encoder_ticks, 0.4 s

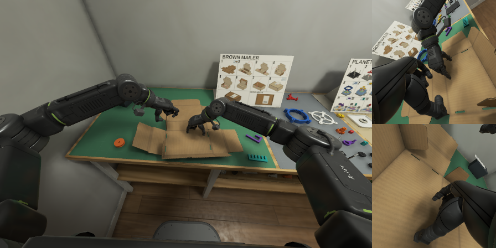R joints 70 30 -80 84 92 -56 -34, 538 -27 25, 0 -2 -100, 16 99 -2, 51, tips 16 -7 103, 15 76 107, 5 37 63, -8 34 56, -17 33 50. L joints 81 49 -77 108 92 -58 -9, 507 94 148, 2 -5 -100, -42 91 -6, 25, tips 13 -13 90, 13 -65 92, 5 -37 62, -9 -33 56, -18 -32 50. Torso joints 656. Base. Head 2 47. Camera 135 4 525, 68 2 -74, 4 -100 0
2847,2388,1133,3006,3096,1408,1661,51,16,-7,103,15,76,107,5,37,63,-8,34,56,-17,33,50,2965,2607,1172,3273,3091,1393,1944,25,13,-13,90,13,-65,92,5,-37,62,-9,-33,56,-18,-32,50,656,0,0,2048,2071,2584

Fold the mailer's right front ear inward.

2858,2389,1137,3014,3096,1394,1674,61,12,-10,103,13,88,104,5,37,63,-8,34,56,-18,33,50,2963,2608,1171,3274,3090,1395,1944,25,13,-13,91,13,-65,92,4,-37,62,-9,-33,55,-18,-32,50,656,0,0,2048,2071,2584
